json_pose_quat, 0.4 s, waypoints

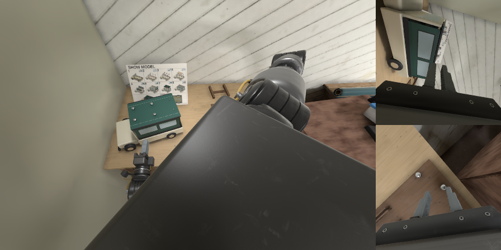R 38 -892 73, 8 -35 -93, -97 -22 0, 36. L 414 -136 216, 67 -74 -7, 6 -3 100, 13. Base. Head -52 57. Camera 94 -55 788, 33 -42 -84, -79 -62 0
{"right": {"position": [0.038, -0.892, 0.073], "rotation": [0.115, 0.769, -0.612, 0.141], "gripper": 0.036}, "left": {"position": [0.414, -0.136, 0.216], "rotation": [0.640, 0.678, 0.272, 0.238], "gripper": 0.013}, "base": [0.000, 0.000, 0.000], "head": [-0.908, 1.003]}

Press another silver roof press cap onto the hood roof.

{"right": {"position": [0.026, -0.902, 0.063], "rotation": [0.116, 0.764, -0.619, 0.140]}, "left": {"position": [0.413, -0.136, 0.216]}, "head": [-0.906, 1.002]}
